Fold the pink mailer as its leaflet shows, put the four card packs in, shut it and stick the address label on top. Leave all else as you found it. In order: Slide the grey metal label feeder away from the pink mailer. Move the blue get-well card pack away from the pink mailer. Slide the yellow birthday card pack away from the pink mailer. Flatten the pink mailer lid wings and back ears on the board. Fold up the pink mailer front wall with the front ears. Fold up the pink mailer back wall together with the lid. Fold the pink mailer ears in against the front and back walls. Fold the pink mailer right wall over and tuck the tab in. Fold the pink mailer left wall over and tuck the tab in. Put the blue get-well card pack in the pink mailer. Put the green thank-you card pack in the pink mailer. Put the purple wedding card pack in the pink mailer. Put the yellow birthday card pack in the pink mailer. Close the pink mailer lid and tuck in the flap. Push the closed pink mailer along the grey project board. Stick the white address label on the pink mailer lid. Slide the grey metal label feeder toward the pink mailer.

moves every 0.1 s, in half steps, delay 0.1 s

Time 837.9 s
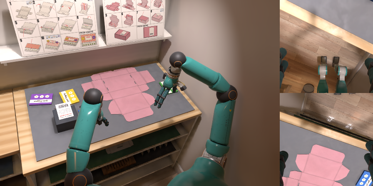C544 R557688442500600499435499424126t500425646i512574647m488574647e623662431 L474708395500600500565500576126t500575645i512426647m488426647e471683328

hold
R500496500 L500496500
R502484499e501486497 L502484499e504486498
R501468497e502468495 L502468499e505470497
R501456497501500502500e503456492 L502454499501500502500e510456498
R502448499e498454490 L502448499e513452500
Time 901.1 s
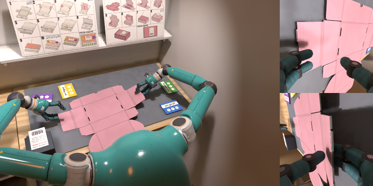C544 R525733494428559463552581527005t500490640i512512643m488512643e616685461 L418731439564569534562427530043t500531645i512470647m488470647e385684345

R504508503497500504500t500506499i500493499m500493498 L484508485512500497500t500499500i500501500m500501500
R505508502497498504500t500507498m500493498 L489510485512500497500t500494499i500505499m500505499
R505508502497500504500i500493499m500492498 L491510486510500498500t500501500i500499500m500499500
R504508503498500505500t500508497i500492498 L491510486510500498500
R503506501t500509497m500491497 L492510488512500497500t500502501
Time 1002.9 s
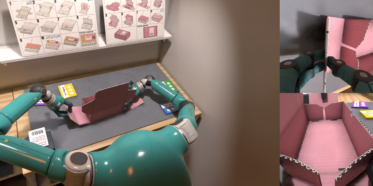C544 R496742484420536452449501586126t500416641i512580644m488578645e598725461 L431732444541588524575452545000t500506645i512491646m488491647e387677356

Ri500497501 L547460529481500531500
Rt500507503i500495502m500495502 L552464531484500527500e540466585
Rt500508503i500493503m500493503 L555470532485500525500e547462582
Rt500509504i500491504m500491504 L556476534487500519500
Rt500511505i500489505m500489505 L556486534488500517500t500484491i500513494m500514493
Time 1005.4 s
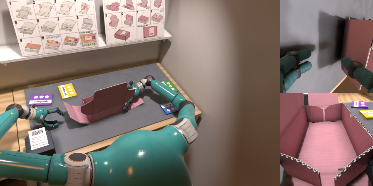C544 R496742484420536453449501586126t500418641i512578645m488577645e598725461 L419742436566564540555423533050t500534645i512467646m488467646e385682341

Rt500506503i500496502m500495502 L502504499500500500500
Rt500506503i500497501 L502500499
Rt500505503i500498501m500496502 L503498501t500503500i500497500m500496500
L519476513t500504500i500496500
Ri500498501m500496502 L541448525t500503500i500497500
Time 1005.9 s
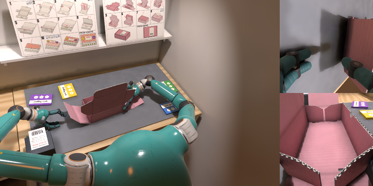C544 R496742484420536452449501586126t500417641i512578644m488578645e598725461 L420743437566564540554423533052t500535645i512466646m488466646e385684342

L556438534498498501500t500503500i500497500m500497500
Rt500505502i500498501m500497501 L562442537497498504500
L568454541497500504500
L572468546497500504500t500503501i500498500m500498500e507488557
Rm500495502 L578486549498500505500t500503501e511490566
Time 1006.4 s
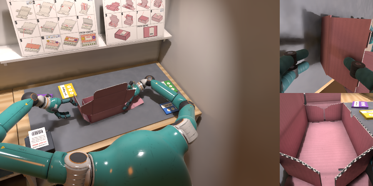C544 R496742484420536452449501586126t500418641i512579644m488578644e598725461 L436728446565566539556425534058t500538645i512462646m488463646e386680349

Rt500506503i500495502m500494503 L578502549497500508500t500499501i500502500m500502500
Rt500507504i500493503m500492503 L568520541493500512500t500498500i500502500m500502500
Ri500492503 L552532531490500516500t500493499i500505500m500505500
Rt500507503i500494502m500494502 L532534520486500522500t500489498i500508499m500508499
Rt500506503i500496502 L515532508482500528500t500486498i500511499m500510499
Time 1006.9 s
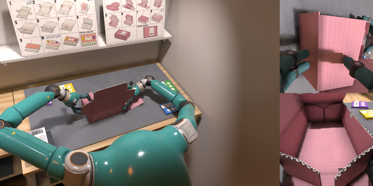C544 R496742484420536452449501586126t500417641i512578644m488577645e598725461 L453732457557575534564433539055t500537645i512464646m488465646e390679367

Rm500495502 L504532503480500534500t500485498i500510499m500510499
Rt500507503i500495502m500493503 L501536502480500534500t500488498i500508499m500508499
Ri500493503 L501540502481500531500t500492499i500505500e531478552
Rt500507503i500494502m500494502 L498540501482500528500t500497500i500501501m500502501
Ri500495502 L496532497486500522500t500501501i500500501m500500501
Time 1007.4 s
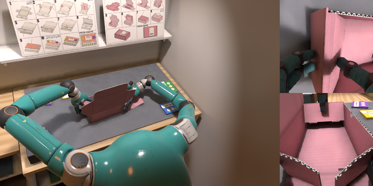C544 R496742484420536452449501586126t500417641i512578644m488578645e598725461 L454741457533592520579461548032t500525644i512475645m488475645e397673381

Rt500507504i500494503m500493503 L494526496489500519500t500497500i500502500m500503500
Rt500509505i500492504m500491504 L491516495493500512500t500494499i500504499
Rt500510505i500489504m500489504 L491510495496500506500i500505499m500504499
Rt500509504m500491503 L490508494497498504500t500493498i500505499m500504499
Rt500508504i500492503m500493503 L491506495t500492498i500505499m500505499
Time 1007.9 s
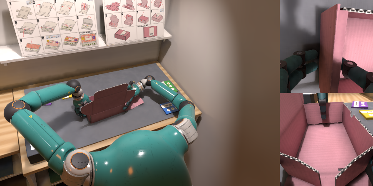C544 R496742484420536452449501586126t500417641i512578644m488577645e598725461 L452746456522597513583474550028t500523644i512478645m488478645e401672387

Ri500495502 L491504495t500492498i500505499m500505499
Ri500494503m500492503 L491502495t500492498i500505499m500505499
Rm500493503 L494502496t500492498i500505499m500505499
Rt500507503i500495502m500494502 Lt500491497i500505499m500505499
Ri500496501m500495502 Lt500490497i500504499m500505499
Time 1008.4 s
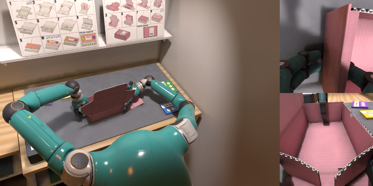C544 R496742483420536452449501586126t500416641i512578644m488577645e598725461 L451746455521597513582475551016t500518643i512485644m488485644e400672386

Rt500506503i500497501m500496502 Lt500489497i500504499m500505499
Ri500498501 L497502499t500489497i500504500
R500498500 L501500502t500491497i500504499m500504499
Lt500491497i500505499m500505499
L500500500t500491497i500506499m500506499
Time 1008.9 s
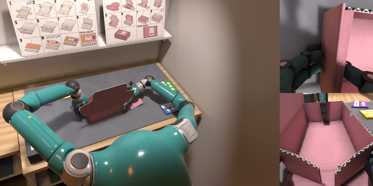C544 R496742483420536452449501586126t500418642i512579644m488577645e598725461 L451746456521597513583475551009t500514643i512488644m488487644e400672386

Lm500507498
Lt500492497i500506498m500507498
R498500501m500497501 Lt500491497i500507498m500507498
Rt500504502i500498501 L501496497
hold
L499498498t500490496i500508497m500508497
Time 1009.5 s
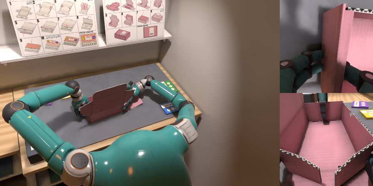C544 R496742483420536452449501586126t500418642i512579644m488577645e598725461 L450746455521597513583475551006t500512643i512489645m488489644e400672386

R500500500 L500498500500502500500
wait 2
L500500500
Rm500498501
R499500498t500502501i500499500m500499500 Lt500484492i500514494m500514494
R494500496500500500500t500499500i500499500m500499500 Lt500480490i500516493m500516493
R490500494t500498499i500502499m500501499 Li500517493m500517493
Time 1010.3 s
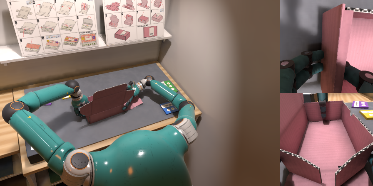C544 R495742483420536452449501586126t500417642i512579644m488578645e598725461 L450745455521597513583475550005t500511643i512489645m488489644e400671385

R489498492502498499500t500497498i500503498m500503498
R489498490t500497498i500505498m500504498 Li500517492
R489500492t500494495i500508495m500509494 Lt500480489
R492500493499500498500t500489490i500514490m500513491
R492500493t500489490
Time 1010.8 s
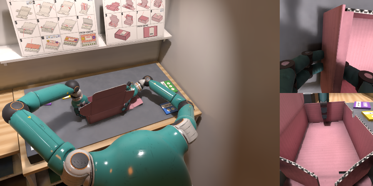C544 R493742481421537452448500586126t500411637i512585640m488584641e597726462 L450745455521597513583475550004t500511644i512490645m488489645e400671385

R500496500501498497500t500505503i500496502m500497502
R515492513503498496500t500510508i500491506
R532488527503500496500
R540486534502500495500t500506504
R540482534504500494500
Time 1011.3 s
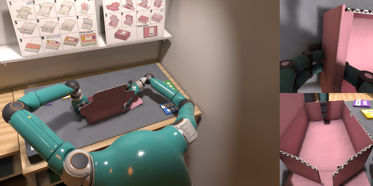C544 R497740484422540452448501585126t500414639i512584640m488584641e597723463 L450745455521597513583475550004t500511644i512490645m488489645e400671386

R536478534504500494500
R529478528504500494500t500508505i500492505m500492505
R516478519506500493500t500510506i500488506m500488506
R504476514506500493500t500510505i500488505m500487505
R497478508503500492500t500510502i500488502m500488502
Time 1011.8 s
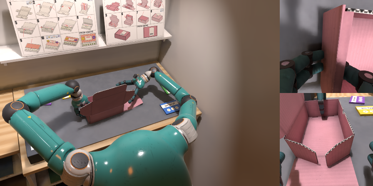C544 R504734492425547454448500585126t500423644i512576645m488576645e599717465 L450745455521597513583475550004t500511644i512490645m488489645e400671386

R494478507504500494500i500494501m500494501
R494480505504500494500i500495500m500495500
R493480503504500494500t500503500i500495500m500496500
R490480502502500495500t500503500
R486478498502500495500t500510500i500489500m500489500
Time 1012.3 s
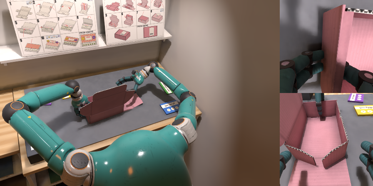C544 R502729493428552455448501585116t500432646i512564647m488564647e597712467 L450745455521597513583475550004t500511644i512490645m488489645e400671386

R480478494504500494500t500511500i500489500m500489500
R469482486505500496500t500510500i500489500m500489500
R456486472505500496500t500507500i500496500m500491500
R443492458504500494500t500506500i500496500m500496500
R436494453t500506500i500496500m500496500
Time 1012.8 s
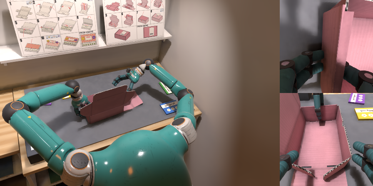C544 R494724489430558457448501585090t500445646i512552647m488551647e593709469 L450745455521597513583476550004t500511644i512490645m488489645e400671386

R435498451503500496500t500498500i500497500e470496507
R437496450t500507501i500490500m500490500
R433498447503500496500t500499500i500499500m500501500
R426502442504498498500t500506500i500497500m500498500
R419502436506496499500t500499499i500505500m500505500
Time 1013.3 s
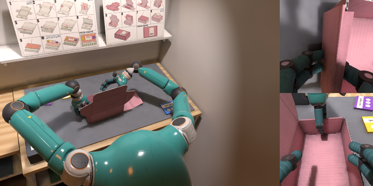C544 R476724475433561458447500585079t500449646i512546647m488546647e583708471 L450745455521597513583476550004t500511644i512490645m488489645e400671386

R418508433509494500500
R417512431512492501500
R417514431512492503500
R437512446510494502500
R470506474
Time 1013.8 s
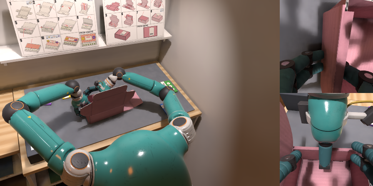C544 R454727457435564459442493581084t500449645i512550647m488549647e565709472 L450745455521597513583476550004t500511644i512490645m488489645e400671386

hold
R503500501
hold
R498510496 Lt500485493i500513494m500513494
R495526494500498500500 Lt500488495i500511496m500511496
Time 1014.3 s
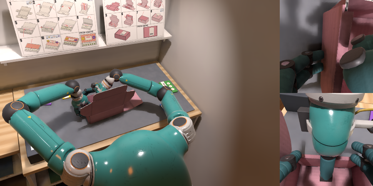C544 R452727455435565460442492581084t500449645i512550647m488549647e562709471 L450745455521597513583475550004t500511644i512490645m488489645e400671386

R495534494 Lt500490496i500509496m500509496
R499532498 Lt500491497i500508497
R505538502 L500500500499500503500t500492497i500507497m500508497
R508546503m500501500 L500502500498500505500t500493497m500507497
R510546506 L503502501496500506500i500506498m500506498
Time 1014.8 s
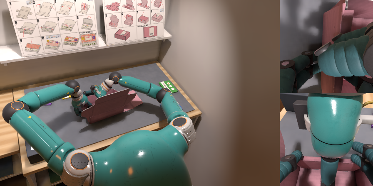C544 R451731454435563458442493581083t500450645i512550647m488550647e561712470 L450746455520597513583477550005t500512645i512490645m488490645e400671386

R510546506t500498501 L503502501494500507500t500493497i500505498m500505498
Rt500497501m500499500 L501502502494500507500
Li500506498m500506498
Rt500496501
hold
